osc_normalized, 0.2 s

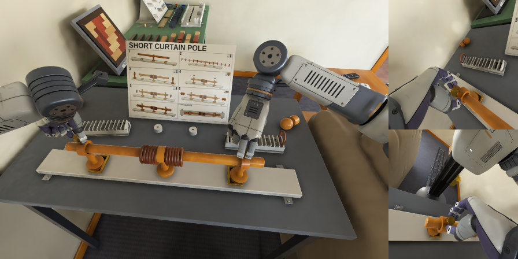R 451 -100 159, 0 0 -100, -93 36 0, 18, tips 15 31 124, 24 64 125, 7 62 125, -10 43 56, -22 42 51. L 450 369 160, 0 0 -100, -47 -88 0, 33, tips 15 -23 124, 24 -71 125, 6 -71 125, -10 -40 66, -21 -39 59. Base. Camera 130 8 557, 69 7 -72, 10 -100 0

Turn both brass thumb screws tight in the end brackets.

[0.000, 0.000, 0.000, 0.000, 0.000, 0.000, 0.94, 0.000, 0.000, 0.000, 0.000, 0.000, 0.000, 0.000, 0.000, 0.000, 0.000, 0.000, 0.000, 0.000, 0.000, 0.000, 0.000, 0.000, -0.005, 0.000, 0.000, 0.000, 0.29, 0.000, 0.000, 0.000, 0.000, 0.000, 0.000, 0.000, 0.000, 0.000, 0.000, 0.000, 0.000, 0.000, 0.000, 0.000, 0.000, 0.000, 0.000]
